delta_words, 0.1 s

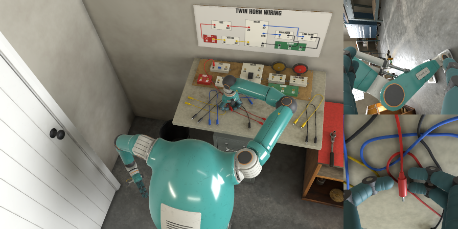R 89 1480 1022, 1 100 0, 97 -1 24, 19, tips 0 -18 128, 12 18 131, -12 18 131. L -478 1885 702, 40 38 -83, -21 93 32, 126, tips 0 75 145, 12 -74 147, -12 -74 147. Base. Camera 2340, -13 82 56, 99 16 0

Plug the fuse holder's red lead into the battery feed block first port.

R right 1 down 3 tipaway 0 close 2t500502502i500498500m500498500 L right 0
